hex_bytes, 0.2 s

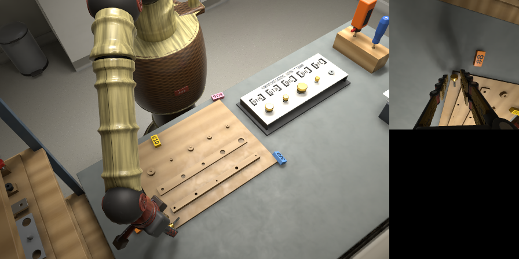R -157 842 278, 13 98 15, -75 0 66, 34. Base. Camera 891, -8 81 58, 100 9 0

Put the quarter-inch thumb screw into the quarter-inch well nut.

81A7FD863800800800BD9800800800
